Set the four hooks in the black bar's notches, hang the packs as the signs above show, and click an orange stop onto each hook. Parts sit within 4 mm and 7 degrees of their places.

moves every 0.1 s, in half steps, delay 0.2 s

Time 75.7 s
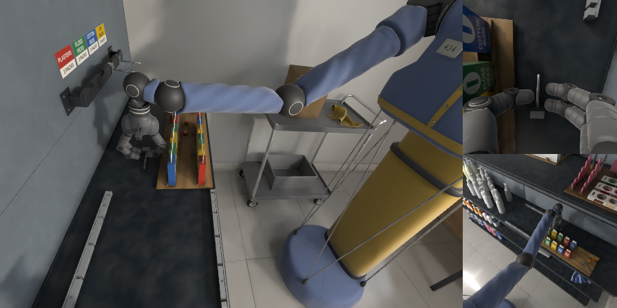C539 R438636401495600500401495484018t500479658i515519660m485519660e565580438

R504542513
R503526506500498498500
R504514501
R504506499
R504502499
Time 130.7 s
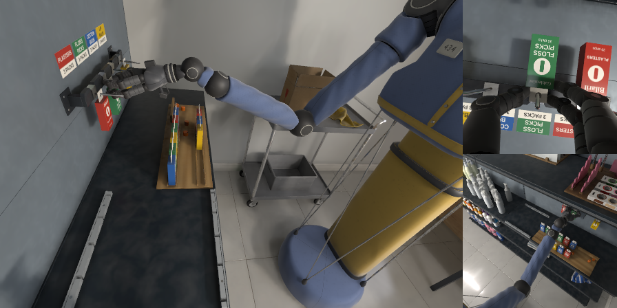C539 R413581425404526487515507401034t500471676i515532678m485523677e595613458

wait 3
Rt500503499i500495499
Rt500501500i500499500
Rt500498500i500502500m500502500
Rt500497500i500503500m500503500
Rt500496500i500504500m500505500
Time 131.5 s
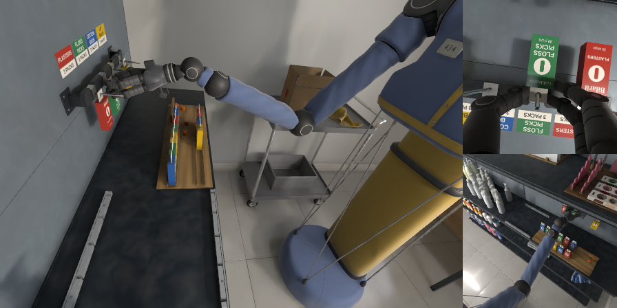C539 R413581425404526487515507401035t500470677i515533679m485523677e594613458

Rt500492500i500507500m500512501
Ri500503499m500515501
Rm500515502
Rm500512502
Ri500499500m500509501
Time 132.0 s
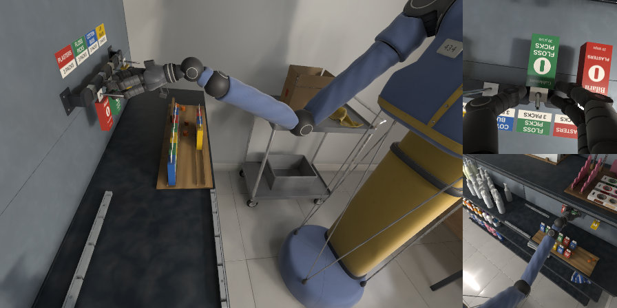C539 R413580425404526487515507401052t500462677i515539678m485534677e594613458

R520496501
R556494505m500506501
R583494511m500498500e555538511
R593492513m500494500e562540510
R597498513e569540513
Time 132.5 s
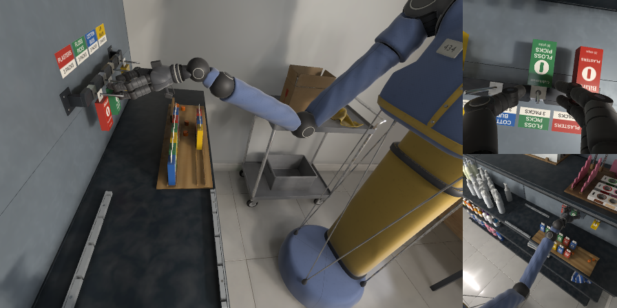C539 R420580426404526487515507401057t500461677i515537678m485544678e598615460

R603510512e578542520
R609524513502500500500m500498500e591544522
R614532516e601544524
R618536515502500502500e607540525
R618538515e612536526
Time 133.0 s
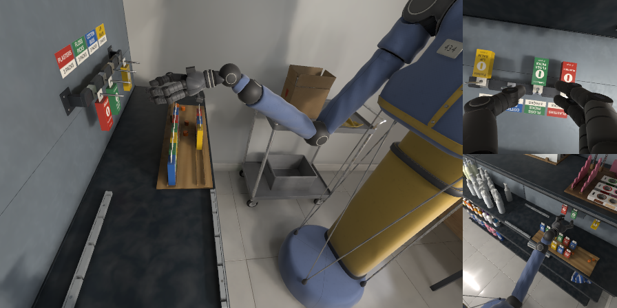C539 R445583429404526487516507401054t500461677i515537678m485538678e619627464

R620538515502500500500e614530526
R618538513502500500500e614524526
R618538513502500502500e618520527
R618538513e622516527
R603548512502500500500e615508524
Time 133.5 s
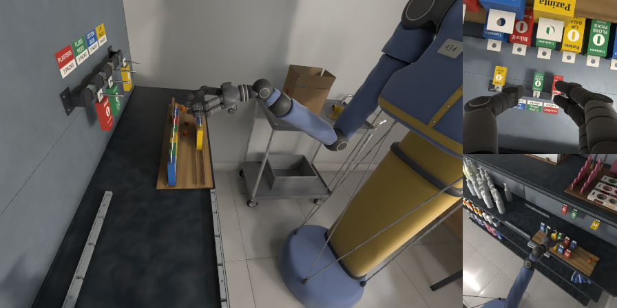C539 R479594435404526487516509402054t500461677i515537678m485538678e650636471

R581570509
R547572504
R514552500
R496530499
R495512497
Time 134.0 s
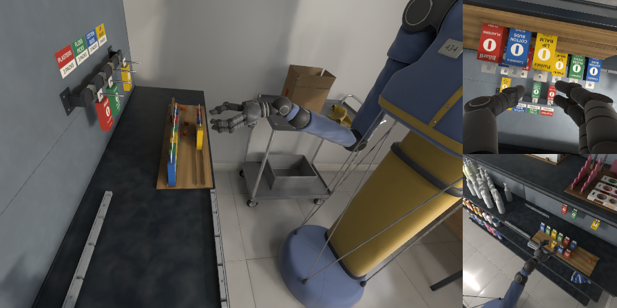C539 R500609438404526487516510402054t500461677i515537678m485538678e679638478

hold
hold
hold
hold
R502498500
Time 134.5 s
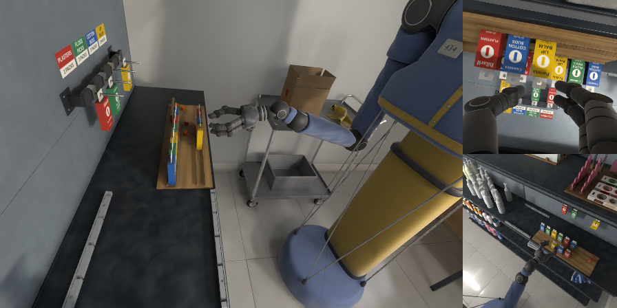C539 R498612437404526488516510402054t500461677i515537678m485538678e679638478

hold
hold
R502498498
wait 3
R477504494502502502500
R452512490
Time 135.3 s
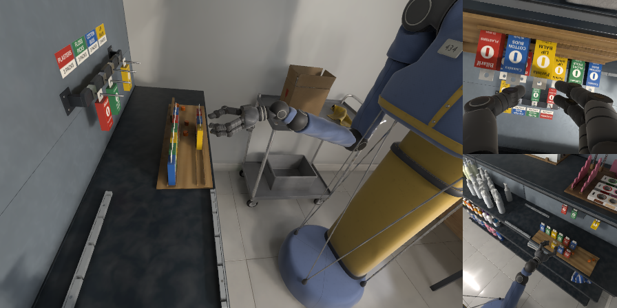C539 R498613437404526487516510402054t500461677i515537678m485538678e679638478

R452514490
R466514493
R483508497
R493502497e491500493
R498500498
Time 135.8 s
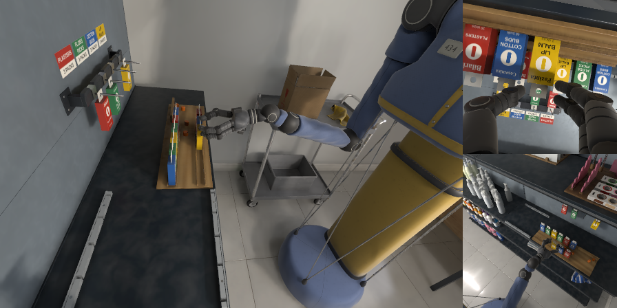C539 R488616436404526489515511402054t500461677i515537678m485538678e671638476

hold
R502496498
hold
hold
hold
R504496497
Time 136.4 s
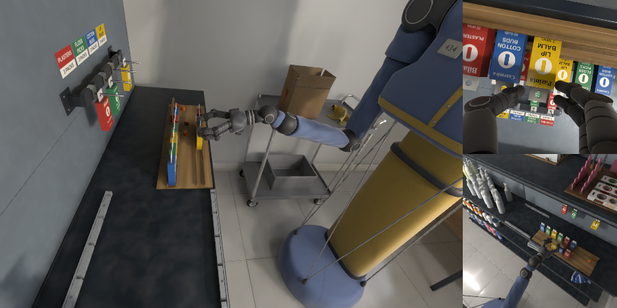C539 R487617436404526489515511402054t500461677i515537678m485538678e670638475

hold
R504496497
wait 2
Rt500504500i500496500m500496500
Rt500512500i500488500m500488500
Rt500512500m500488500
Rt500512500i500488500m500488500
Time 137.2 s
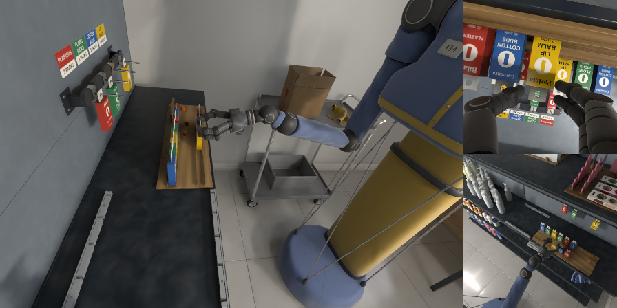C539 R487617435404526489515511402054t500461677i515537678m485538678e670638475

Rt500501499i500499499m500500499
Rt500503498i500496498m500501499
R502494500t500504498i500494498m500501499
R502474500
R500450500501500504500t500506499i500493499m500498500
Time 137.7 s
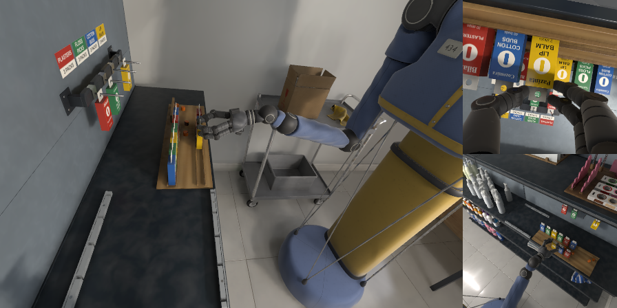C539 R487617435404526489515511402038t500469677i515532678m485527678e670638475

R495420505498500512500
R486398512495500521500i500492498m500498500e473498510
R470396529495500521500i500491498e457496519
R452406544497500517500e439494534
R435430561e421488547
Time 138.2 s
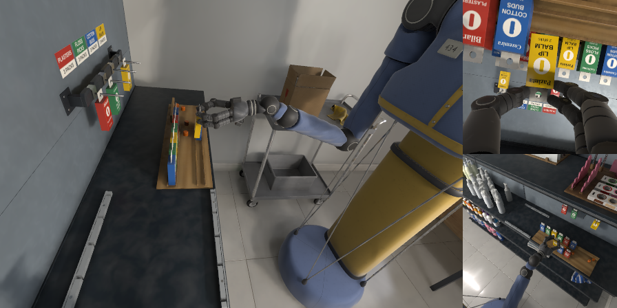C539 R485601437402518488514510401035t500471676i515532679m485525677e666638476

R422452571500500500500e412484555
R417468576499500494500e406478558
R418476578498500490500e406474556
R418478578500500488500e405468552
R416480579500500488500e404464546
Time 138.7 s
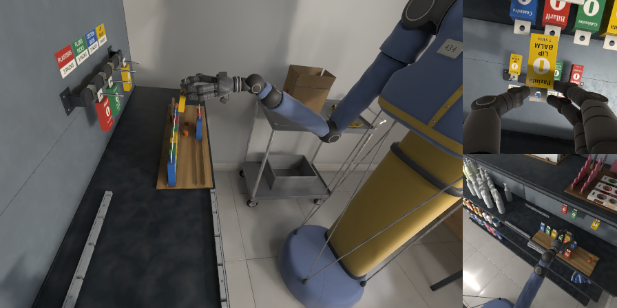C539 R469586452401512488513510401035t500471677i515531678m485524677e645635488

R415480575500500488500e405460540
R414482569500498488500e404456532
R412484547500500490500e407456515
R413488524501500494500e413458502
R436492502
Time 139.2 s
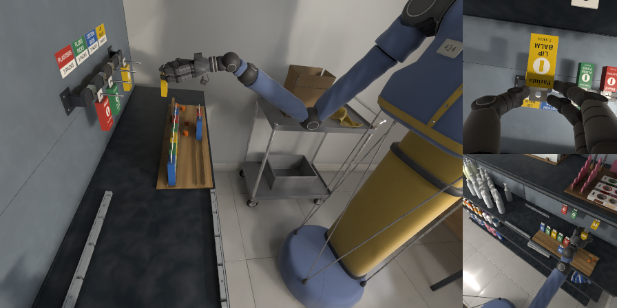C539 R445581473403522488514508401035t500471677i515531678m485524677e620625499

R463494494
R487494494
R497496496
hold
hold
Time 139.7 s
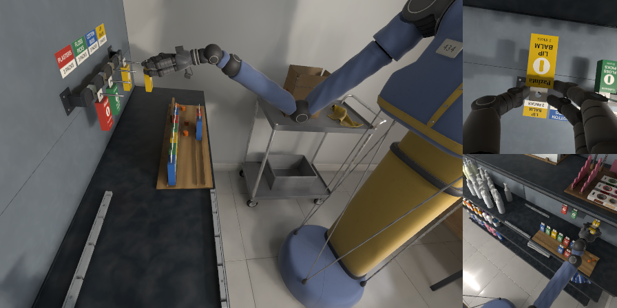C539 R426580477404526488515507401035t500471677i515531678m485524677e606618499

hold
hold
R487496494
R470498493498500500500
R468498493
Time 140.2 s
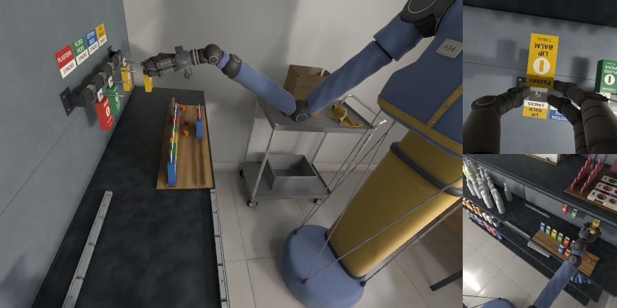C539 R426580477404526488515507401035t500471677i515531678m485524677e606618499

R470498493
R464496492e466480487
R458494491e459476484
R464496492e464478490
R477496496
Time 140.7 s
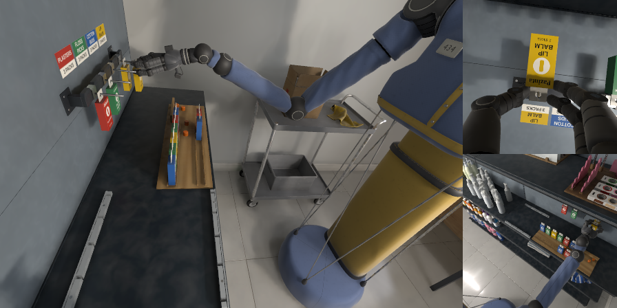C539 R416581475404525487515507401035t500471677i515531678m485524677e599614497

R489496498
hold
hold
hold
hold
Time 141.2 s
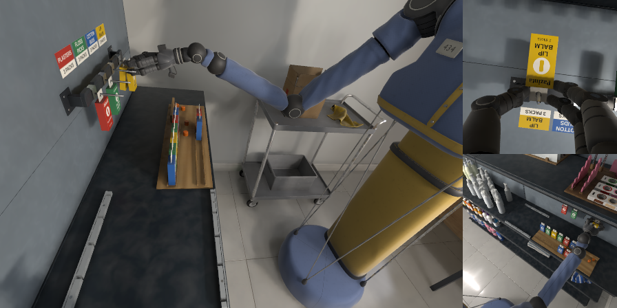C539 R410581475404525487515507401035t500471677i515531678m485524677e594611495

hold
Rt500503499i500495499
Rt500499500i500499500
Rt500498500i500502500m500502500
Rt500497500i500503500m500503500
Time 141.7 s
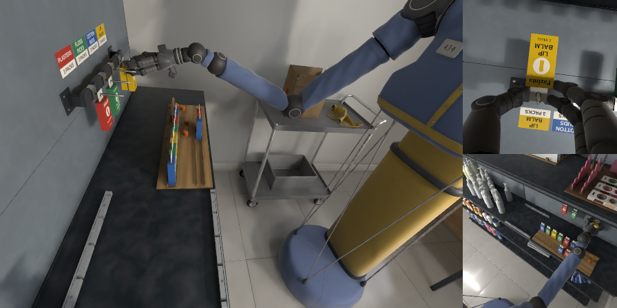C539 R410581475404526487515507401035t500470677i515532679m485524677e594611495

Rt500497500i500504500m500505500
Rt500493500i500507500m500510501
Ri500504500m500510501
hold
Ri500499499m500504500
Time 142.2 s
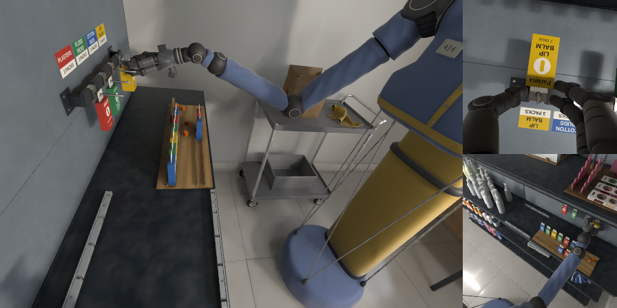C539 R410581475404526487515507401047t500464677i515537679m485531678e594611495

Rm500502500
R524494500
R560494506
R586494508e557534515
R597496509500498500500e565538512
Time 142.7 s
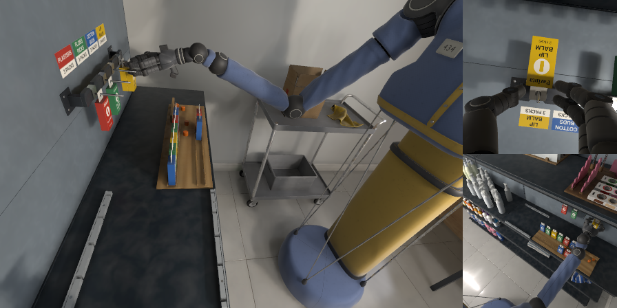C539 R413581475404526487515507401053t500461677i515537678m485537678e595612496

R601504496500492500500e571538513
R608520478498486500500e581538513
R612530466496484501500e587538512
R614534463496484499500e591536513
R614534463498486498500e593532511
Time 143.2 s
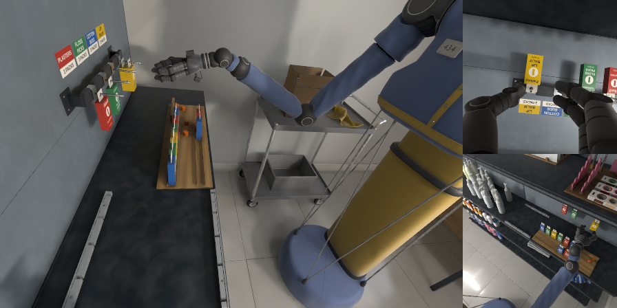C539 R440583473405526481521506402053t500461677i515537678m485537678e615623499

R615534461500490500500e600532504
R615534459502496502500e608532491
R615534457502502502500e615532473
R617534457504510501500e626530451
R617534457506514501500e634528428
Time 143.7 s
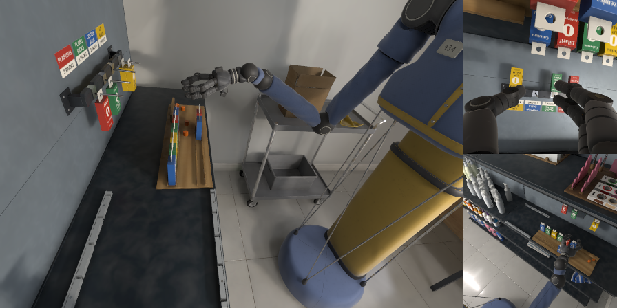C539 R471593464407526474528505404053t500461677i515537678m485537678e642632500

R603546459506516501500
R577566463504516501500
R544570473502512502500
R514554486
R497530494
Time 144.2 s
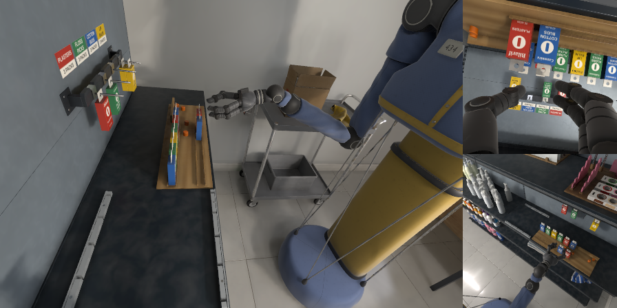C539 R496606454404526486517509402053t500461677i515537678m485537678e676638482

R498512498
R502502498
hold
hold
hold
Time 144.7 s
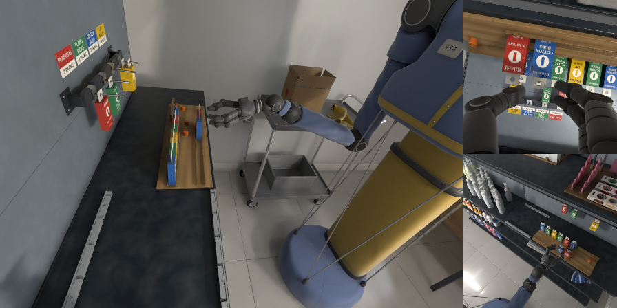C539 R496613453404526488515510402053t500461677i515537678m485537678e681638478

hold
hold
hold
R502498500
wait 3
R477504496502500500500e474502492
R452510494
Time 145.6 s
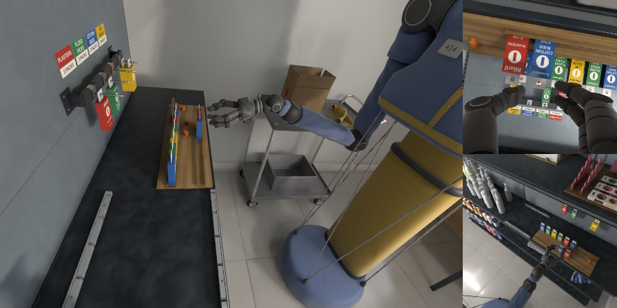C539 R496613453404526488515510402053t500461677i515537678m485537678e681638478

R450512492
R466514493
R481508497
R493504497
R500500498
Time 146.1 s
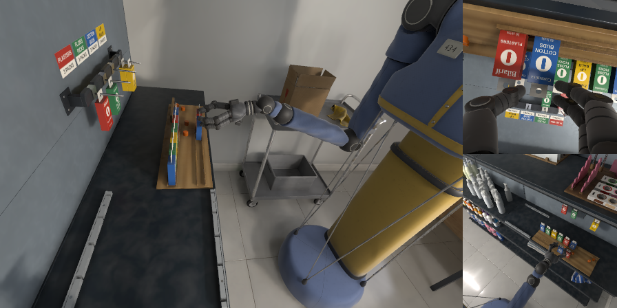C539 R486616452404526488515510402053t500461677i515537678m485537678e672639476

hold
hold
hold
Rt500509500i500492500m500492500
Rt500512500i500489500m500488500
Rt500512500i500489500m500488500
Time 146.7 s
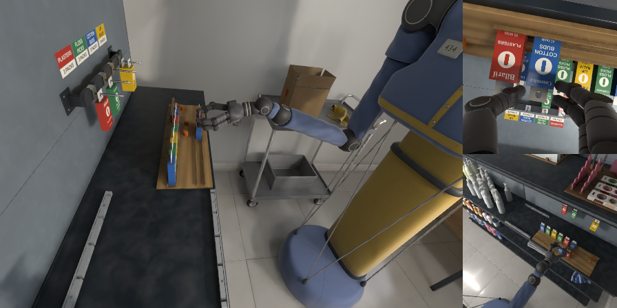C539 R485617452404526488515510402053t500461677i515537678m485537678e671639476

Rt500501500i500500501
Rt500502499i500498499m500501500
Rt500505498i500495498m500501499
R502488498
R501468496t500507498i500492498m500497499
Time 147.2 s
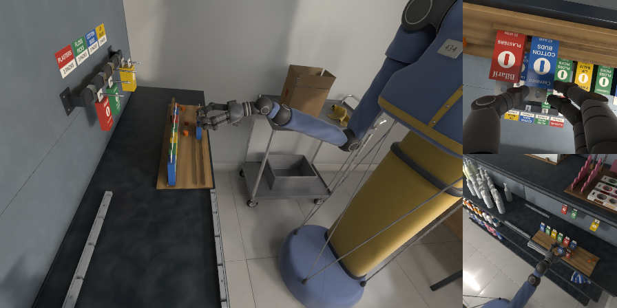C539 R485617452404526488515510402037t500469677i515532679m485525678e671639476

R497440496500502502500e476498490
R493412497e460498488
R482398499m500499500e438496494
R466398502e417492499
R444410503e400486498
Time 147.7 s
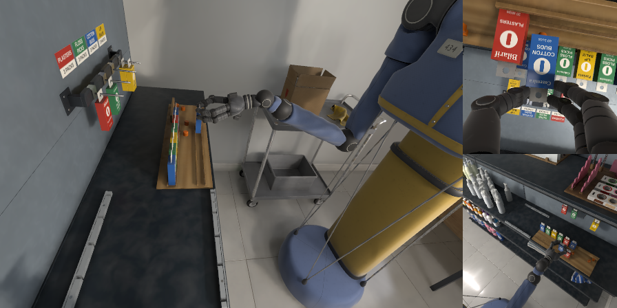C539 R483606452404525489514511402035t500471676i515532678m485524677e666638475

R421430503498500500500e390482498
R405450503e388476496
R401466504498500500500e392472497
R397472505498500500500e396468497
R397478503496500499500e400466494
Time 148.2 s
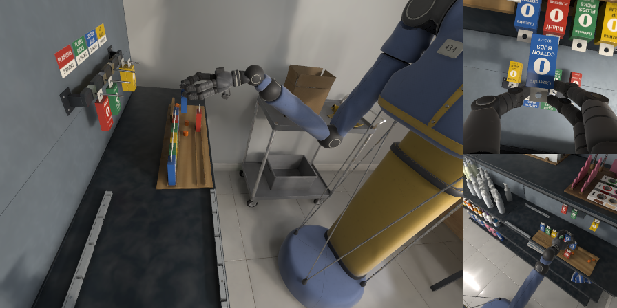C539 R466586453404525489514510401034t500471676i515532678m485524677e640634474

R401480500e406464493
R406486495e414464492
R426492492e432468493
R452496492
R477496494
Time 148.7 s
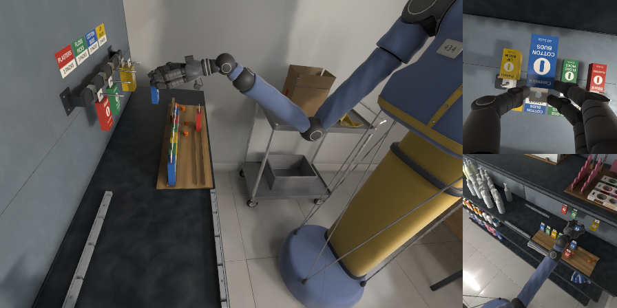C539 R437581453404526488514507401034t500471676i515532678m485524677e614625472

R493496495
hold
hold
R502498498
hold
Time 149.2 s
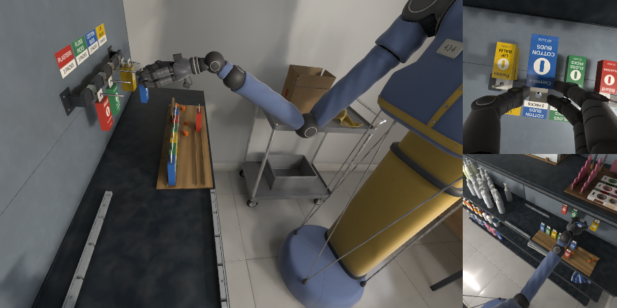C539 R429580452404526488514508401034t500471676i515532678m485524677e608622471

hold
hold
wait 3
R506494497
hold
hold
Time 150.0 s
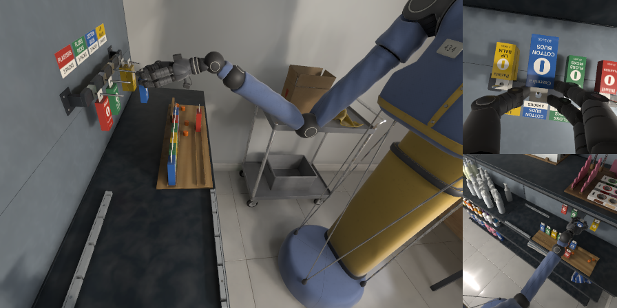C539 R429581452404526488514508401034t500471676i515532678m485524677e608622471

hold
R486496498
R471496497498498500500
R469496495
R473496494e474484492
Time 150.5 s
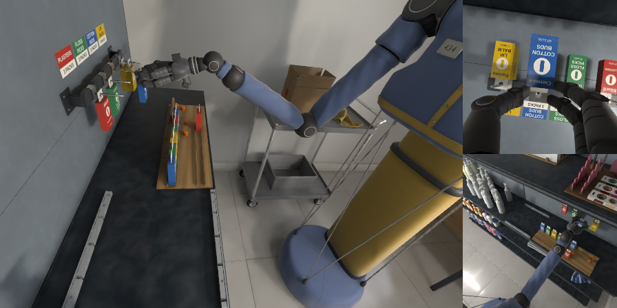C539 R427580452404526488514507401034t500471676i515532678m485524677e607622471

R468494493e468482491
R460494492e463476494
R454496491e457472497
R456496491e459472497
R466496493e467478495
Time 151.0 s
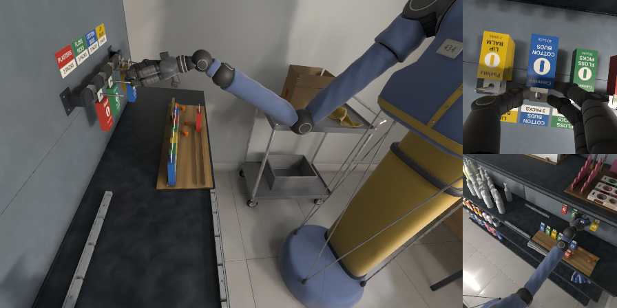C539 R417580450404526487515507401034t500471676i515532678m485524677e599617470

R477496496
R489494498
R500494498
Rt500505499i500491498
hold
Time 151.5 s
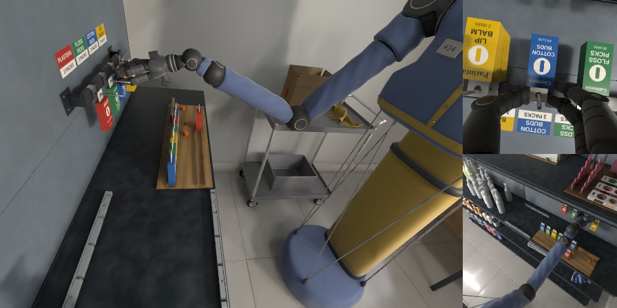C539 R409580449404526487515507401034t500471676i515532678m485524677e593612469

Rt500504500i500493499
Rt500501500i500498500
Rt500499500i500501500m500501500
Rt500498499i500502500m500503500
Rt500497499i500504499m500504500
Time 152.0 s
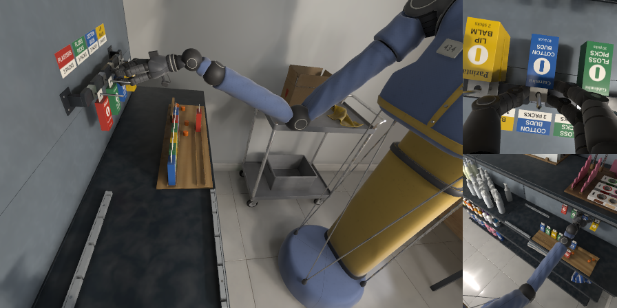C539 R409580449404526487515507401035t500470677i515532679m485524677e593612469

Rt500496500i500504500m500505500
Rt500493500i500506500m500510501
Ri500502500m500509501
Rm500508501
Rt500498500m500507501
